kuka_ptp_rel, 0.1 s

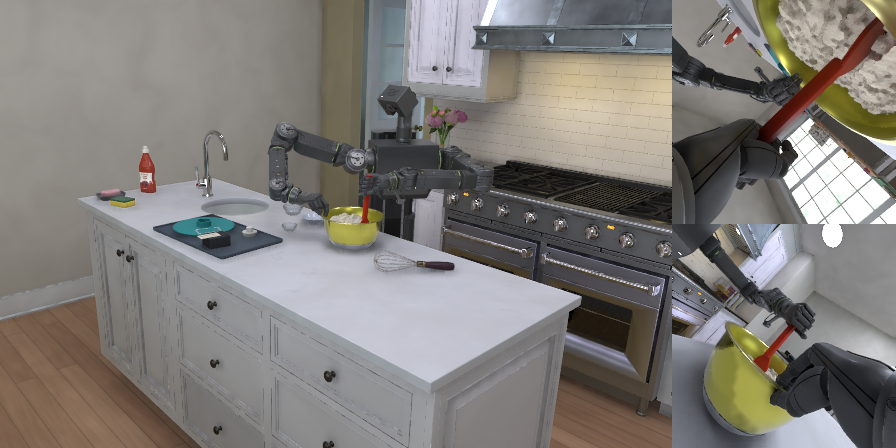R joints 21 114 -54 105 17 61 59, 374 -386 110, 30 53 -79, 39 69 61, 0, tips 13 30 104, 19 40 104, 5 43 104, -8 37 47, -18 35 42. L joints 88 5 -88 98 13 -17 -16, 470 -270 220, 78 -63 -3, 63 77 5, 0, tips 29 -55 86, 17 -35 53, 5 -34 54, -9 -32 49, -19 -31 46. Torso joints 702. Base. Camera 2445 -728 711, -94 17 -29, 18 98 2

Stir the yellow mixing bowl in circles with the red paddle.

L: SET_index({index_x 0.0, index_y -1.4, index_z 0.0})
